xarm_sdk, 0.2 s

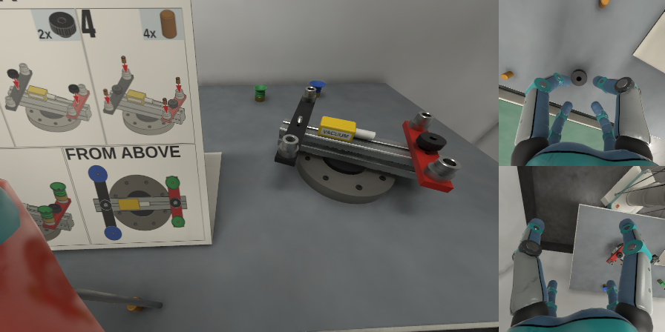R 491 -309 360, 0 0 -100, 0 100 0, 126, tips 0 -73 123, 72 0 123, 0 72 123, -72 0 123. L 103 697 63, 1 0 -100, 28 -96 0, 48, tips 0 30 123, 31 0 123, 0 -31 123, -30 0 123. Base. Head 34 46. Camera 143 45 258, 58 39 -72, 56 -83 0
right.set_servo_cartesian([490.8, -309.3, 360.1, 180.0, -0.1, -180.0])
right.set_gripper_position(850)
right.move_thumb(0.0, -72.6, 123.2)
right.move_index(72.4, 0.0, 123.3)
right.move_middle(0.0, 72.4, 123.3)
right.move_ring(-72.4, 0.0, 123.3)
left.set_servo_cartesian([103.2, 696.6, 62.5, 179.9, -0.4, 16.5])
left.set_gripper_position(321)
left.move_thumb(0.0, 30.3, 123.0)
left.move_index(30.6, 0.0, 123.3)
left.move_middle(0.0, -30.7, 123.2)
left.move_ring(-30.2, 0.0, 122.7)
base.move(0.0, 0.0, 0.0)
head.move(34.0, 45.6)

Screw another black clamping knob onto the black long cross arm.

right.set_servo_cartesian([491.3, -309.4, 359.8, 180.0, -0.1, -180.0])
right.move_ring(-72.3, 0.0, 123.3)
left.set_servo_cartesian([102.0, 698.0, 58.1, 180.5, -0.2, 16.5])
left.move_thumb(0.0, 30.4, 123.0)
left.move_index(30.7, 0.0, 123.2)
left.move_middle(0.0, -30.8, 123.1)
left.move_ring(-30.3, 0.0, 122.7)
